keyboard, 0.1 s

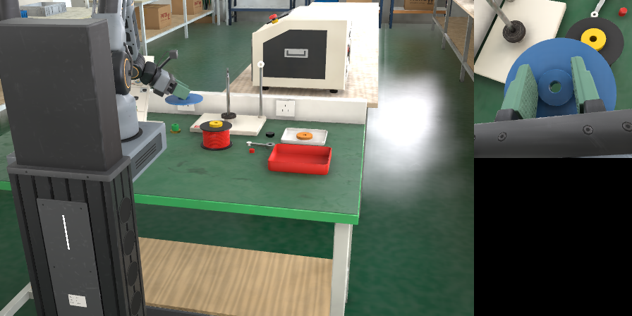R -190 474 1742, 83 53 18, 20 1 -98, 39. Base. Camera 651, -1 38 92, 100 2 0

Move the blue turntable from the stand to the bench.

> a10 f19 s11 e1 x9
